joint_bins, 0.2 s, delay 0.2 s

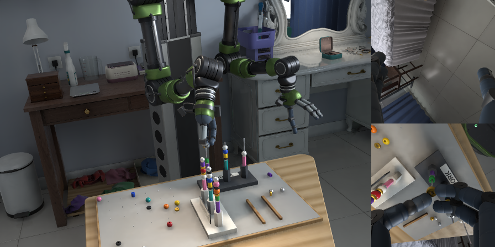R joints 3 0 119 -28 -90 -139, 479 -296 158, 0 0 -100, -62 78 0, 2, tips 0 -10 130, 12 11 131, -12 6 129. L joints 0 -18 119 -2 -100 -3, 438 224 68, 65 0 -76, -75 6 -65, 126, tips 0 75 145, 12 -74 147, -12 -74 147. Torso joints 641. Base. Camera 1346 -957 670, -77 52 -37, 59 81 -9

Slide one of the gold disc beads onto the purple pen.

128 127 126 128 131 130 0 128 128 128 128 128 128 128 128 128 128 128 128 128 128 128 255 128 128 128 128 128 128 128 128 128 128 128 128 128
